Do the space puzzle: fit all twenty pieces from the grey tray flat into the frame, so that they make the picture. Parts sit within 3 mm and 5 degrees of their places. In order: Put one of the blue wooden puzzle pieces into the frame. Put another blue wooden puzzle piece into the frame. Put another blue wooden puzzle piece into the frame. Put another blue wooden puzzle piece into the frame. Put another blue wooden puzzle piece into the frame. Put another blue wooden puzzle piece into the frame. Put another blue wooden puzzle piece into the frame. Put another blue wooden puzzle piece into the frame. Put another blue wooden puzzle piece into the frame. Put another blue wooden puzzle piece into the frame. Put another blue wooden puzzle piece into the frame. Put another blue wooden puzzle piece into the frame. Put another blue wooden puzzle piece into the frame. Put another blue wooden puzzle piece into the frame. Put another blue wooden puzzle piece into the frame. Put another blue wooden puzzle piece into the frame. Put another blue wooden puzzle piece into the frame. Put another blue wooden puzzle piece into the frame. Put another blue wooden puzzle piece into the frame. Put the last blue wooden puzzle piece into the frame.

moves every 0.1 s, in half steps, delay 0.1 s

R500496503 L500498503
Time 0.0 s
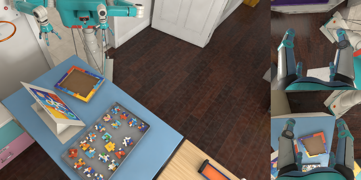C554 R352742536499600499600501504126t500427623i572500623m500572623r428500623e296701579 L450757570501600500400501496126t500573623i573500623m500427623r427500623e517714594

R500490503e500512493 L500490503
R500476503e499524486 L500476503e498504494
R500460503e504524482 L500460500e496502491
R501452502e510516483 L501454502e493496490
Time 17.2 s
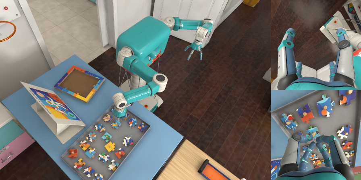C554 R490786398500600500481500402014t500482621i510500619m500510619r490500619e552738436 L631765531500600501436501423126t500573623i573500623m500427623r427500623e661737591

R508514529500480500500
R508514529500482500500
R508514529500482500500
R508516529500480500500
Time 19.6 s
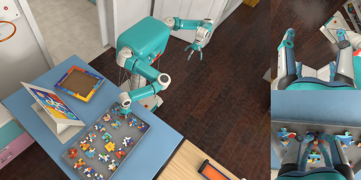C554 R497809414500600500521500402018t500484623i516500623m500516623r484500623e560753449 L631765531500600501436501423126t500573623i573500623m500427623r427500623e661737591

Rt500505500i495500500m500495500r505500500
Rt500505500i495500500m500495500r505500500
Rt500500499i495500500m500495500r501500500
Rt500502499i498500499m500498499r502500499
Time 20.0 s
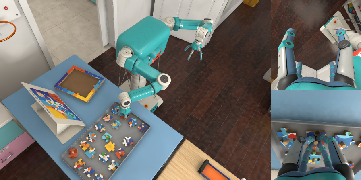C554 R497809414500600500521500402009t500489624i511500624m500512624r488500624e560753449 L631765531500600501436501423126t500573623i573500623m500427623r427500623e661737591

Rt500505497i494500496m500493496r507500496
R498492501t500509495i489500493m500489493r513500493
R498480501t500509495i488500493m500488493r513500493
R500464500i489500494
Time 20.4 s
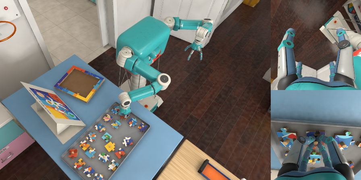C554 R497809414500600500521500402008t500489623i510500623m500511623r489500623e560753449 L631765531500600501436501423126t500573623i573500623m500427623r427500623e661737591

R498452501t500508496
R488450501500506500500
R475454503500514500500
R455462506500526500500
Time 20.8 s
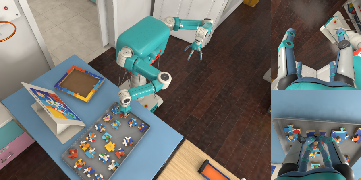C554 R497800414500600500519500402007t500490623i510500623m500510623r489500623e560748448 L631765531500600501436501423126t500573623i573500623m500427623r427500623e661737591

R433470509500536500500
R408480512500550500500e440482423
R391488517500560500500
R382492524500566500500
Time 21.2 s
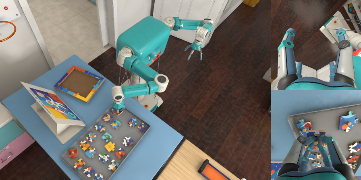C554 R483794416500600500493500400007t500490623i510500623m500510623r489500623e552743437 L631765531500600501436501423126t500573623i573500623m500427623r427500623e661737591

R381494529501566502500
R380496535500568503500
R380498539498570501500
R381498546498570501500
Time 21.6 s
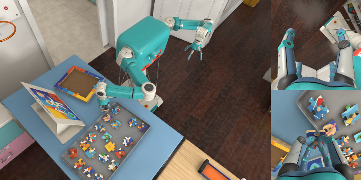C554 R458793422500600501446501416007t500490623i510500623m500510623r489500623e530743419 L631765531500600501436501423126t500573623i573500623m500427623r427500623e661737591

R385498553500568500500
R388496561500568500500
R392496563501568502500
R397496569501568502500
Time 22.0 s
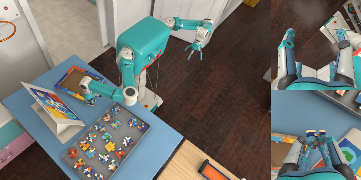C554 R433794434501600500411501454007t500490623i510500623m500510623r489500623e501742410 L631765531500600501436501423126t500573623i573500623m500427623r427500623e661737591

R400496577500570503500e375490508
R408498584498570501500e375482518
R411498589498570501500e379474530
R417496594501568502500
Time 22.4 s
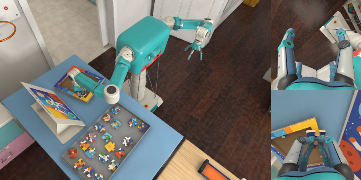C554 R412793450500600500400500504007t500490623i510500623m500510623r489500623e474739412 L631765531500600501436501423126t500573623i573500623m500427623r427500623e661737591

R422494598501568502500
R429496603498568501500e395428570
R436496606500568503500e405420583
R446498606501566502500
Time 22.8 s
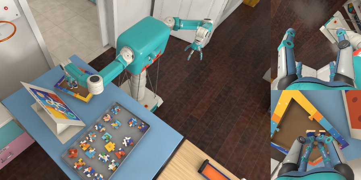C554 R396793471500600500415500552007t500490623i510500623m500510623r489500623e450728425 L631765531500600501436501423126t500573623i573500623m500427623r427500623e661737591

R453500603500564500500
R462502591500554500500 L500498500
R472504577501546502500
R479506557501534502500
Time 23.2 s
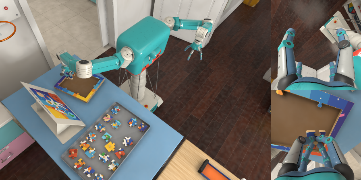C554 R386794493501600500447500585007t500490623i510500623m500510623r489500623e434717444 L631765531500600501436501423126t500573623i573500623m500427623r427500623e661737591

R486508539500524500500
R490506524500514500500
R495506514501508502500
R499506506
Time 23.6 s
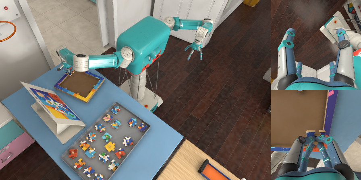C554 R383796503500600500465500594007t500490623i510500623m500510623r489500623e429716453 L631765531500600501436501423126t500573623i573500623m500427623r427500623e661737591

R501506502
R500506500
R498506501
R498506501i489499494m499489494r512499493
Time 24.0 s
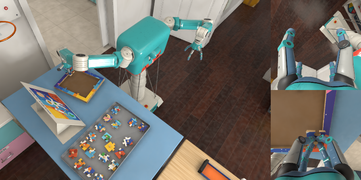C554 R383798503500600501466499594007t500490623i510500623m500510623r489500623e428716453 L631765531500600501436501423126t500573623i573500623m500427623r427500623e661737591

R500504500i489499494m499489494r512499493
Ri489499494m499489494r512499493
Ri489499495m499489494r512499494
Ri489499495m499489494r512499494
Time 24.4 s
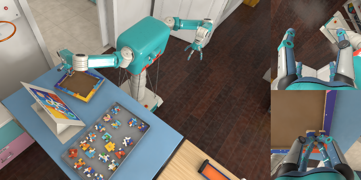C554 R383799503500600501466499594007t500490623i510500623m500510623r489500623e428717454 L631765531500600501436501423126t500573623i573500623m500427623r427500623e661737591

Ri489499494m499489494r512499494
R500500500i489499494m499489494r512499493
R500512497i489499494m499489494r512499493
R500524497i489499494m499489494r512499493
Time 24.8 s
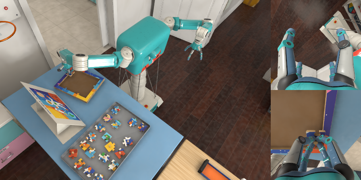C554 R383799503500600501466499594007t500490623i510500623m500510623r489500623e428717454 L631765531500600501436501423126t500573623i573500623m500427623r427500623e661737591

R499524498i489499494m499489494r512499493
R500518500i489498494m499489494r512498494
R500514500i489498494m499489494r512498494
R500512500i489498494m499489494r512498494
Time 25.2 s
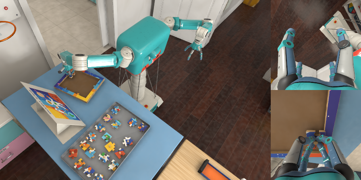C554 R383804503500600501466499594007t500490623i510500623m500510623r489500623e427718455 L631765531500600501436501423126t500573623i573500623m500427623r427500623e661737591

R500512500i489498494m499489494r512498493e496510501
R498512501i489498494m499489494r512498493e496512501
R497512500i489498494m499489494r512498493e495510504
R498508501i489498494m499489494r512498494
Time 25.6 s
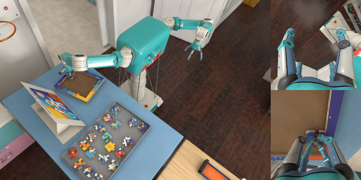C554 R383808503500600501466499594007t500490623i510500623m500510623r489500623e426719455 L631765531500600501436501423126t500573623i573500623m500427623r427500623e661737591

R500504500i489498494m499489494r512498494
Ri489498494m499489494r512498494
Rt500507497i489498494m499489494r512498494
Ri489498494m499489494r512498494
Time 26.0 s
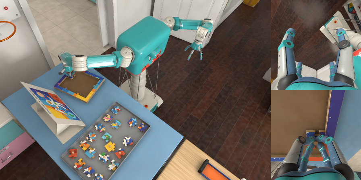C554 R383808503500600501466499594007t500490623i510500623m500510623r489500623e426720455 L631765531500600501436501423126t500573623i573500623m500427623r427500623e661737591

Rt500506498i492499496m499491496r509499496
Rt500502499i497500499m500497499r503500499
R500502500t500499500i501500500m500501500r499500500
Rt500497500i502500500m500502500r498500500
